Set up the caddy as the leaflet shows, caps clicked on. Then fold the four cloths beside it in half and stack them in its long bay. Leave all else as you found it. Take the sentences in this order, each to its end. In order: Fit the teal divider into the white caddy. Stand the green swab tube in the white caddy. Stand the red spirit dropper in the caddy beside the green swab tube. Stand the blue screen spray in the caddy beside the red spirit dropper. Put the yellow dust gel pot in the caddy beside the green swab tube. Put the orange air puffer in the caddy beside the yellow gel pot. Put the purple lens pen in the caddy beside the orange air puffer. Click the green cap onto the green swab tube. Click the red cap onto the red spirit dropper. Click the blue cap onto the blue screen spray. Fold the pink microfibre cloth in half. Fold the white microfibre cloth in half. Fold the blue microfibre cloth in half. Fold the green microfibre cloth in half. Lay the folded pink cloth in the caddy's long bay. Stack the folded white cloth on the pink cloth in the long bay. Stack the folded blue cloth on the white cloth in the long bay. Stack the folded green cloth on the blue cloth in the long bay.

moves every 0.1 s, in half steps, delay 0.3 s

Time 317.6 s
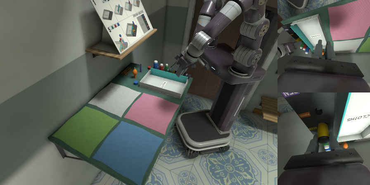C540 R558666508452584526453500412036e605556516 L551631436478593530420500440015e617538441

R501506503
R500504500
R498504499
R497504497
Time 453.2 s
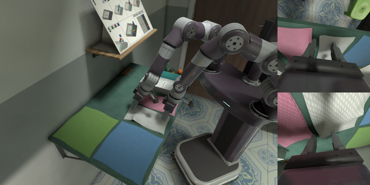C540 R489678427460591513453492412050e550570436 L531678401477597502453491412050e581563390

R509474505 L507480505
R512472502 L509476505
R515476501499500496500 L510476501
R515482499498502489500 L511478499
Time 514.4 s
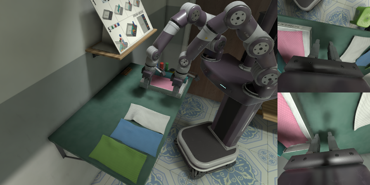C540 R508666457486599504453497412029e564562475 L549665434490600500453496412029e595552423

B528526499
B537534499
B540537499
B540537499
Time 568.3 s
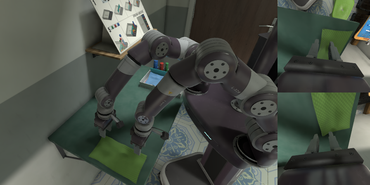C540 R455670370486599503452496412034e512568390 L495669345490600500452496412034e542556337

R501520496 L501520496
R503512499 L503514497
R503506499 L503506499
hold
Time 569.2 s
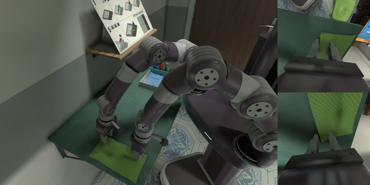C540 R455677368486599504453497412034e510573388 L495676344490600500453496412034e538560338

R502518501 L502518501
R502516501 L504516499
R502512501 L503512499
R502508501 L502508501
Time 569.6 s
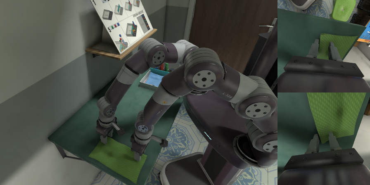C540 R455680368486599504453497412034e509574388 L495679344490600500453496412034e537562338

R502504501 L502504501
R503502499 L502502501
hold
L502502501
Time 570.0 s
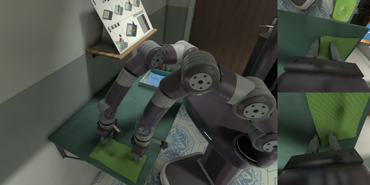C540 R455682369486599504453497412034e508576387 L495681344490600500453496412034e535564338

R502502501
hold
L502502501500500500500
hold
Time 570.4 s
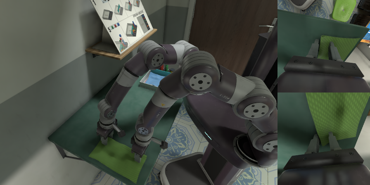C540 R455682368486599504453496412034e508576387 L495681344490599500453495412034e535564338

hold
R502502501500500500492 L502502501500500500492
hold
R502502501500500500492 L502502501500500500492
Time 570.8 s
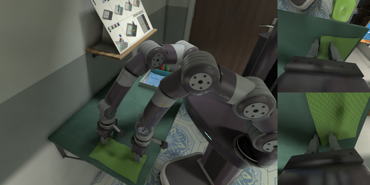C540 R455682368486599504453496412034e508576387 L495681344490599500453495412034e535564338

hold
R504502501503500499492 L504502501502500501492
hold
R504502501500500500495 L503502499500500500495
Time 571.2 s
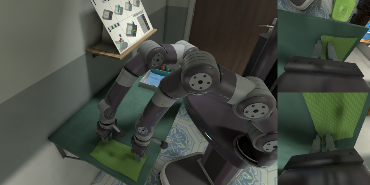C540 R455682368486599503453496412019e508576387 L495681344490599499453494412019e535564339

hold
R502504501500498500497 L501504496501500498497
L501504496
hold
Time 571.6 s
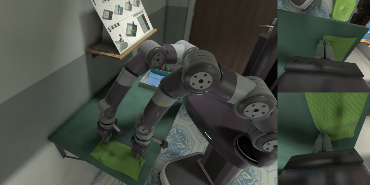C540 R455682369486599503453496412006e508576387 L495681345489599499453494412008e536564339

L503504497
R503500499503502499497 L503504497500500500497
L503504497
R501502498500500500500 L503504497
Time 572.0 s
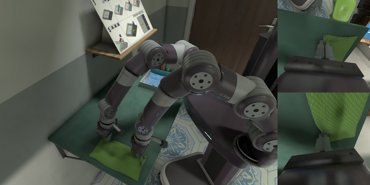C540 R455682369486599503453496412003e508576387 L495681345490600500453495412006e535564338

hold
L503504497
L503504497
L503504497
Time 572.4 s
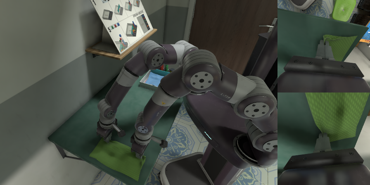C540 R455682369486599504453497412002e508576387 L495680345490599500453495412004e536563338

R501500498
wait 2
R501490498 L503496497
R499480496 L501484496
R500470494 L501476496503498499500
R502462494 L501468498503498499492
R501454496 L501456498503500499500
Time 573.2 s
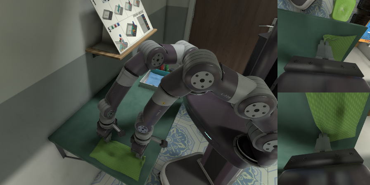C540 R455682368486599504453497412002e508576387 L494679344490599500453495412003e536563338

R501448496503500499500 L499446497
R499440496 L499442497
R499438497503500499500 L498440499503500499500
R500440500503500499500 L499442502
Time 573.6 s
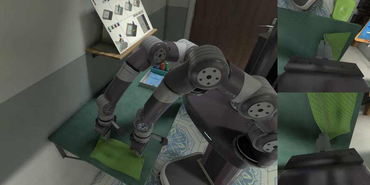C540 R455674367486599503453496412002e511571388 L494673344491600501453497412002e539559336

R501446503503500499500 L502448505503500499500
R504450508503500499500 L505454510
R507458515503500499500 L509458518501500498500
R510462525503500499500 L512466527
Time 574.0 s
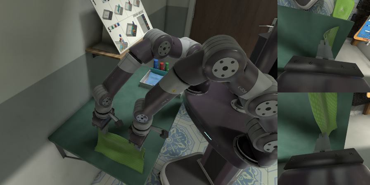C540 R454660367487599505453498412002e515564389 L494659344491600503453499412002e547551335

R514468532 L515470535
R518474540 L518476540
R521478543 L521478543
R522480546 L523480544
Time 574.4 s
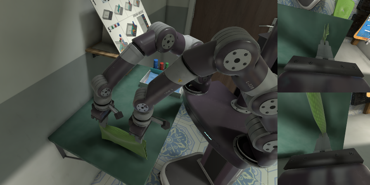C540 R455653370487599507453500412002e517560392 L495651347492600504453499412002e550548336

R523480548 L524480546
R523480548 L524482546
R522480546 L523482544
R519480543 L520482541
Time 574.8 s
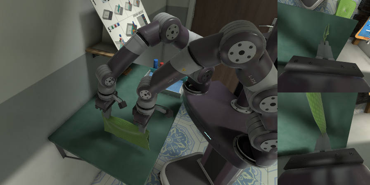C540 R459648379487599506453500412002e522554397 L499647356492600503453499412002e555546339

R519482538 L519484538
R515486531 L515486529
R512490521 L512490521
R509494511 L507494511
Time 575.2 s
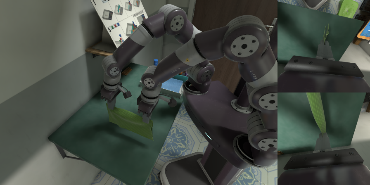C540 R464643390487599506453500412002e528548404 L503643367492600503453499412002e559544343

hold
hold
hold
hold
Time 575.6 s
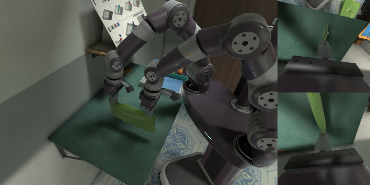C540 R466642394488599507453500412002e529547405 L505641371492600504453500412002e560543344

hold
hold
hold
hold
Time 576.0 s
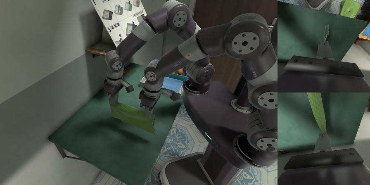C540 R465642394488599507453500412002e529547405 L505641371492600504453500412002e560543344

hold
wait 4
B499499500
B495495500
B487488500
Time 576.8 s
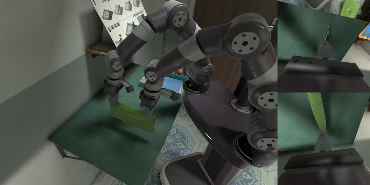C540 R466642394488599507453500412002e529547405 L505641371492600504453500412002e560543344

B479481500
B473474500
B467468500
B461464500
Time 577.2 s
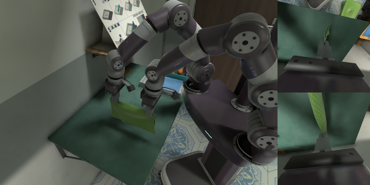C540 R469642399488599507453501412002e533547411 L508641376492600504453500412002e564543350

B456460500
B453456500
B451454500
L501498503 B449453500
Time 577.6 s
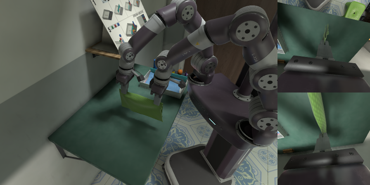C540 R478642416488599507453500412002e541547424 L518641392492600504453500412002e572543363

B449452500
B451453500
B454456500
B456460500
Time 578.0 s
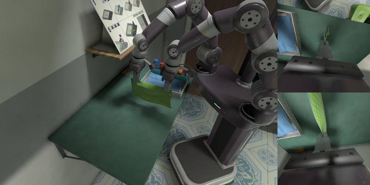C540 R496642444488599507453500412002e559547455 L535641421492600504453500412002e590543394

B460464500
B466468500
B473474500
B480481500
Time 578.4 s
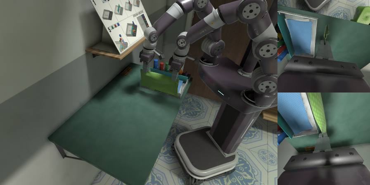C540 R509642466488599507453500412002e572547477 L548641443492600504453500412002e603544416

B487488500
B494494500
hold
hold
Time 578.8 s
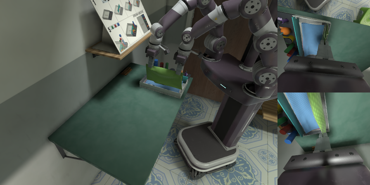C540 R515642477488599506453500412002e578547487 L555641454492600503453499412002e609543426

hold
hold
hold
hold
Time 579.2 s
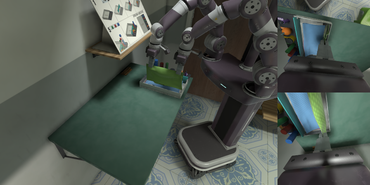C540 R515642477488599507453500412002e579547489 L555641454492600504453500412002e610544428

hold
hold
hold
hold
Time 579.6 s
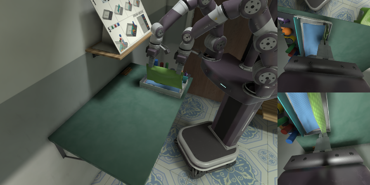C540 R516642477488599507453500412002e579547489 L555641455492600504453500412002e610543428

hold
hold
hold
hold
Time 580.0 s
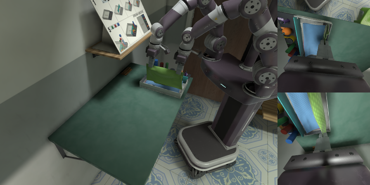C540 R516642477488599507453500412002e579547489 L555641455492600504453500412002e610543428

hold
hold
hold
hold
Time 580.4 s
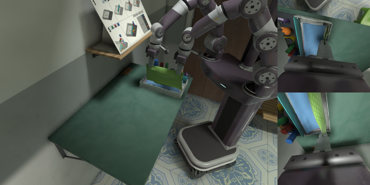C540 R515642477488599507453500412002e579547489 L555641455492600504453500412002e610543428

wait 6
R497500503 L497498503
R492502506 L492500506
R487504508 L487504506
R487510508 L487510508
R492518506 L492518506
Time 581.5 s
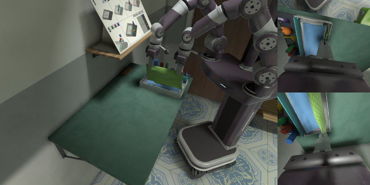C540 R515642478488599507453500412002e579547489 L555641455492600504453500412002e610544428

R499526504 L499526504
R502528505 L503528503
R504526506 L506528506
R507526509 L509526510
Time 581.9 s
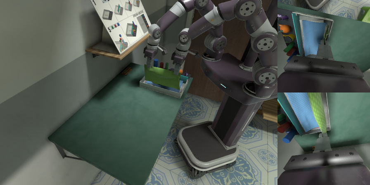C540 R512646479488599507453500412002e575550489 L552644456493600504453500412002e606547430

R510526514 L510526514
R513524517 L511524517
R514522520 L514524520499502502500
R514522522 L514522520
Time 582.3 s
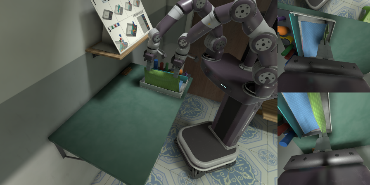C540 R513651481488599507453500412002e574551489 L552650458492600504453500412002e604548432

R512520521499500502500 L514522520
R514520520 L514520520
R514520520 L514520520
R514520520 L514520520499500502500
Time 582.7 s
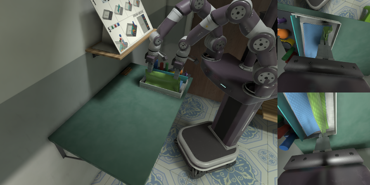C540 R515657485488599507453500412002e573552491 L555655462492600503453499412002e603551435

R514520522 L514520520
R514520522499500502500 L514520520
R514520522 L514520520500500500500
R514520520 L514520520
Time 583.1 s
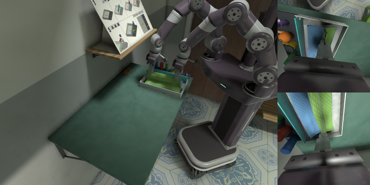C540 R518661490487599506453499412002e572553493 L557660467491600503453498412002e603553439

R514518520498500499500 L514520520497500501500
R514518522 L514520520
R514518522499500502500 L514520522
R512518519 L512518519
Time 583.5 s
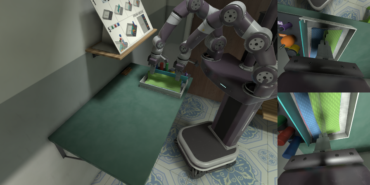C540 R520667495487599505453498412002e571555496 L560666472491600502453498412002e602557444

R511514517499500502500 L512514515499500502500
R510512514 L511512512
R509508510 L509508510
R505504504 L505504504
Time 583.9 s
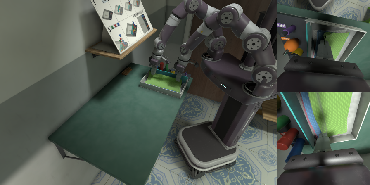C540 R522671499486599504453497412002e570556498 L562670476491600501453497412002e602559447

L502500501
hold
hold
R503498499500500500518 L503498499500500500518
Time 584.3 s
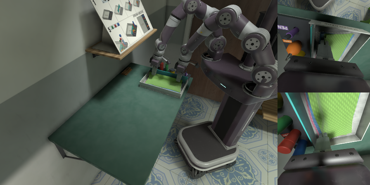C540 R524673501486599503453496412002e569557499 L563672478490600501453496412002e602561449

hold
hold
hold
R503496499
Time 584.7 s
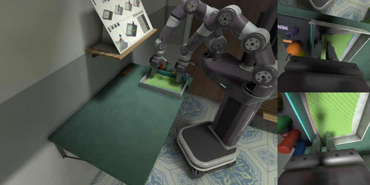C540 R524673501486599503453496412020e569557499 L563672479490600501453496412020e602561449

R503494499 L503494499
R502490501 L503490499
R504486501 L502488501
R504484499 L502484501
R503480499 L503480499
R501476498 L503476497
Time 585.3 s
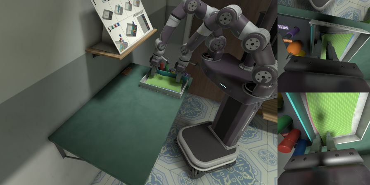C540 R524672502486599503453496412020e570556500 L563671479490600501453496412020e602560449

R499474496 L500476494
R499476491 L498476493
R496478486 L496478488
R493478483 L493480483
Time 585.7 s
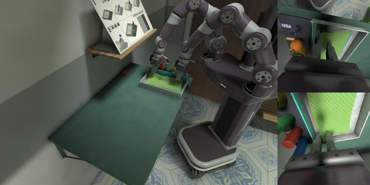C540 R524668502486599504453496412020e573553499 L563667479490600501453496412020e604557447

R490482480 L490484480
R492488480 L492488480
R496492486 L496492488
L499496496
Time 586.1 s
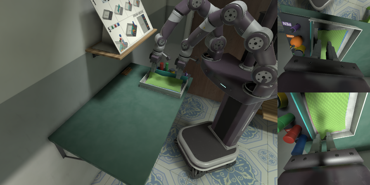C540 R523664499486599504453497412020e574552498 L562663476490600501453496412020e605555445

R503498499
hold
hold
R501502503 L504502499
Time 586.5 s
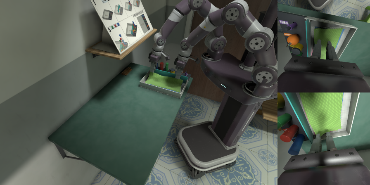C540 R521662497486599504453497412020e574552497 L561661474490600501453496412020e604554443

R502504507 L508506503
R503506510502500501500 L509508505
R504506508504500501500 L509506505503500499500
R502506507505502504500 L507506505
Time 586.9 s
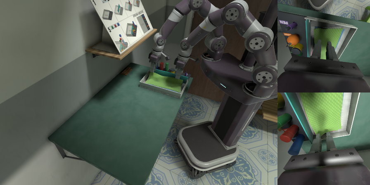C540 R521663497486599504453497412020e574552497 L561661474490600501453496412020e604554443

R502506507 L508508503
R504506508504500501500 L508508503
R502506507 L507508505503500499500
R502506505502500501500 L507508505
